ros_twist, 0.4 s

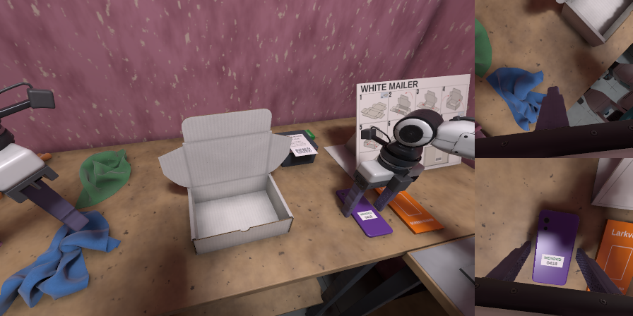R 442 -389 12, 0 0 -100, 8 -100 0, 92. L 378 252 161, 2 -14 -99, -53 -84 10, 0. Base. Head -6 40. Camera 154 -9 473, 76 -8 -65, -11 -99 0

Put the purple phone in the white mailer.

right_twist: {linear: {x: 0.000, y: 0.000, z: 0.000}, angular: {x: 0.00, y: 0.00, z: 0.00}}
right_gripper: {position: 0.083}
left_twist: {linear: {x: 0.000, y: 0.000, z: 0.000}, angular: {x: 0.00, y: 0.00, z: 0.00}}
left_gripper: {position: 0.000}
cmd_vel: {linear: {x: 0.000, y: 0.000}, angular: {z: 0.000}}
head: {pan: 0.00, tilt: 0.00}
